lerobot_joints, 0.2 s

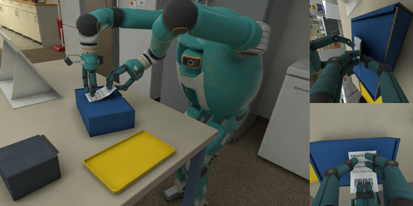R joints 111 33 -76 69 -88 91 -28, 577 -22 105, 1 -3 -100, -4 -100 3, 15, tips 0 -17 146, 12 15 146, -12 16 147. L joints 125 31 -105 123 -142 90 -52, 496 -21 108, 83 -4 -56, -56 4 -83, 0, tips 0 4 145, 12 -9 146, -12 -8 146. Torso joints 417. Base. Camera 767 733 443, -48 -76 -45, -86 50 7
{"right_j1.pos": 111.5, "right_j2.pos": 33.2, "right_j3.pos": -75.6, "right_j4.pos": 68.8, "right_j5.pos": -88.3, "right_j6.pos": 90.9, "right_j7.pos": -27.8, "right_grip.pos": 12, "right_thumb_x.pos": 0.0, "right_thumb_y.pos": -16.7, "right_thumb_z.pos": 145.6, "right_index_x.pos": 11.5, "right_index_y.pos": 15.4, "right_index_z.pos": 146.3, "right_middle_x.pos": -11.5, "right_middle_y.pos": 16.1, "right_middle_z.pos": 146.9, "left_j1.pos": 125.0, "left_j2.pos": 30.7, "left_j3.pos": -105.3, "left_j4.pos": 123.5, "left_j5.pos": -141.7, "left_j6.pos": 89.6, "left_j7.pos": -51.5, "left_grip.pos": 0, "left_thumb_x.pos": 0.0, "left_thumb_y.pos": 4.0, "left_thumb_z.pos": 144.7, "left_index_x.pos": 11.5, "left_index_y.pos": -9.1, "left_index_z.pos": 145.7, "left_middle_x.pos": -11.5, "left_middle_y.pos": -8.4, "left_middle_z.pos": 146.1, "t1.pos": 416.6, "forward.pos": 0.0, "left.pos": 0.0, "turn_left.pos": 0.0}

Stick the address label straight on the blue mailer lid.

{"right_j1.pos": 110.3, "right_j2.pos": 33.2, "right_j3.pos": -76.0, "right_j4.pos": 69.4, "right_j5.pos": -89.0, "right_j6.pos": 89.7, "right_j7.pos": -27.6, "right_grip.pos": 13, "right_thumb_x.pos": 0.0, "right_thumb_y.pos": -16.9, "right_thumb_z.pos": 145.8, "right_index_x.pos": 11.5, "right_index_y.pos": 16.2, "right_index_z.pos": 146.5, "right_middle_x.pos": -11.5, "right_middle_y.pos": 16.3, "right_middle_z.pos": 147.1, "left_j1.pos": 125.0, "left_j2.pos": 30.7, "left_j3.pos": -105.3, "left_j4.pos": 123.5, "left_j5.pos": -141.7, "left_j6.pos": 89.6, "left_j7.pos": -51.5, "left_grip.pos": 0, "left_thumb_x.pos": 0.0, "left_thumb_y.pos": -4.3, "left_thumb_z.pos": 141.1, "left_index_x.pos": 11.5, "left_index_y.pos": -0.6, "left_index_z.pos": 142.1, "left_middle_x.pos": -11.5, "left_middle_y.pos": 0.6, "left_middle_z.pos": 142.0, "t1.pos": 416.6, "forward.pos": -0.1, "left.pos": -0.2, "turn_left.pos": 0.0}
